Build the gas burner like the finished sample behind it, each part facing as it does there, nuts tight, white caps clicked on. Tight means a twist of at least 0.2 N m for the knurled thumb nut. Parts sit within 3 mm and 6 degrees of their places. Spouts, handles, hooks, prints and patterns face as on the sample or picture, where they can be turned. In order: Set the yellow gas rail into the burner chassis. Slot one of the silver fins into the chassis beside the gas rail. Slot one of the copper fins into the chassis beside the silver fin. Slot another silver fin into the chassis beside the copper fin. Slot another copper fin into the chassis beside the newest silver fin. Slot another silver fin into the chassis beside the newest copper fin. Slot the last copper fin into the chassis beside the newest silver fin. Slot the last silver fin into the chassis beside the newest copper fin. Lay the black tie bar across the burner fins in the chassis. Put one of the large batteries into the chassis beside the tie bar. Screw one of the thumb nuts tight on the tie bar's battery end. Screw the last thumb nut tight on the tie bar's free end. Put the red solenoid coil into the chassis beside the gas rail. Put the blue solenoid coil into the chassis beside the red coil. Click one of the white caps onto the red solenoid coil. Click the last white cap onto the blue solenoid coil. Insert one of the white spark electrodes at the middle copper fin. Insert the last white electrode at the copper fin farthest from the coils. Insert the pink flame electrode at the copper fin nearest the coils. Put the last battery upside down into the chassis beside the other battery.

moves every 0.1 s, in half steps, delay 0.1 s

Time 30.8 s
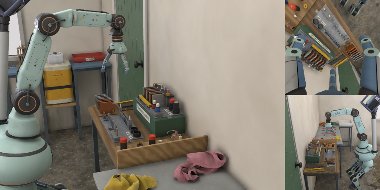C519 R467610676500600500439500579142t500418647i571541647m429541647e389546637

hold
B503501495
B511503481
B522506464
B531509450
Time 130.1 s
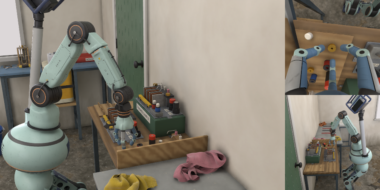C519 R477685604501600500512500599048t500468646i528516647m472516647e429555631

R500506500
hold
R500502500
hold
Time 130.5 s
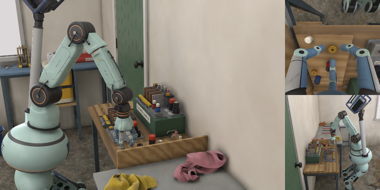C519 R477686604501600500519500598048t500468646i528516647m472516647e430555630

hold
R498508500t500504500i495498500m505497500
R498514500500500502500
R500518500t500504500i496498500m505497500
R502516500t500504500i496497500m505497500
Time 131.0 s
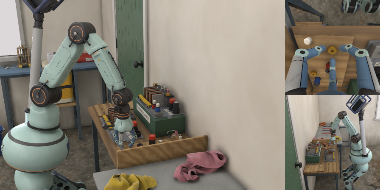C519 R476688604500600500519500598041t500471646i525515647m476514647e431556630

R500512500t500504500i496497500m505497500
R500508500t500504500i496497500m505497500
R500504500498500500500t500504500i495497500m505497500
Rt500504500i495498500m505497500
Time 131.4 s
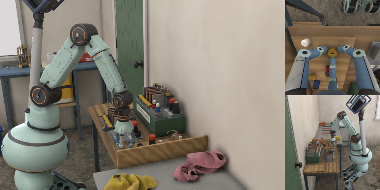C519 R477690604500600500519500598030t500476646i520512647m481511647e433558629

Rt500504501i495498500m505497500
Rt500504500i499500499m501499499
Rt500501500i498499499m503499499
Rt500503498i493496497m507496496
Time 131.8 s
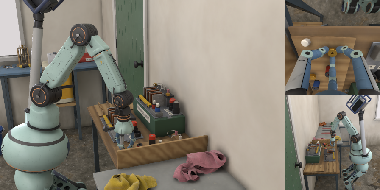C519 R477690604500600500519500598022t500480647i517510647m484509648e433558629

Rt500506497i490494496m511493495
Rm510494495
R500498500i491496496
R499480504500498500500
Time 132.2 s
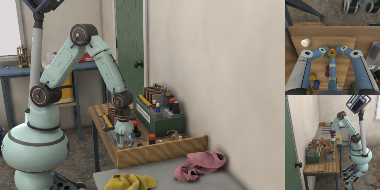C519 R477691604500600500519500598020t500480646i516509647m485508647e433558629

R501460512500494500500
R503444540500484500500
R506438570500474500500
R506440597500464500500
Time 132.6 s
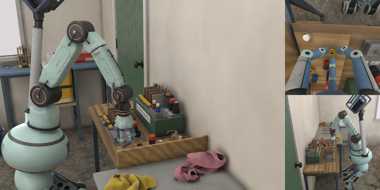C519 R477683608500600500513500599020t500481646i516509647m485508647e427554633

R508446613502456500500
R509454619502452500500
R510460623500450500500
R510466623500452500500
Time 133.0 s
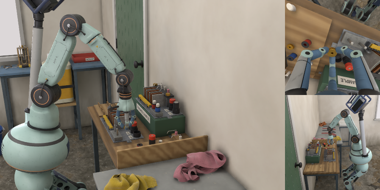C519 R478671632500600499482501598020t500481646i516509647m485508647e417548643

R509472621502452500500
R509484609502456502500
R507494595502464502500
R505512569502474500500
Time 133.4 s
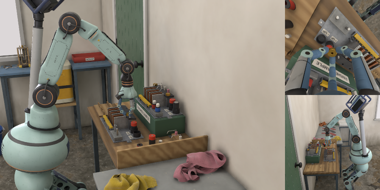C519 R480665657501600499449502586020t500481646i516509647m485508647e414547650

R503524540502484500500
R502522518502492500500
R501512506
R500506500
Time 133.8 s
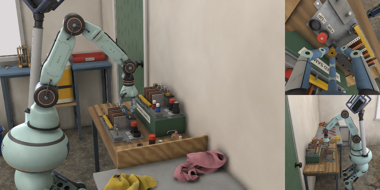C519 R481668668501600499437501578020t500481646i516509647m485508647e417548653

R500504498
hold
hold
hold
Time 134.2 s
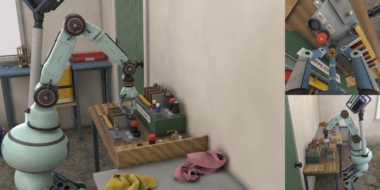C519 R481669668501600499437501578020t500481646i516509647m485508647e418549653

R500502502
R501506504t500507497m509496496
R503510503
R502510502502500502500
R500510500
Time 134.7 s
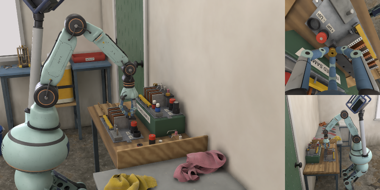C519 R481671669501600500437501578020t500481646i516509647m485509647e419549653

R498510498500500500500
R500498500
hold
hold
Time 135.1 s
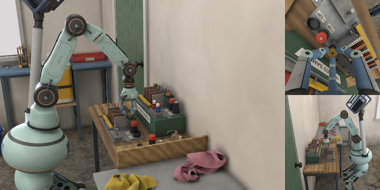C519 R481670669501600500437500578020t500481646i516509646m485509647e419549653

hold
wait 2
R498502498
R495502497
R495504497
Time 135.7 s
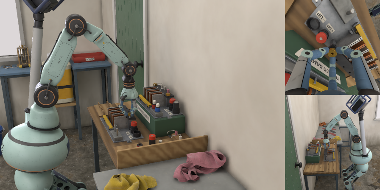C519 R481671668501600500437500578020t500481646i516509646m485509647e419549653

R498508498
R500512500
R500512500
R498510500
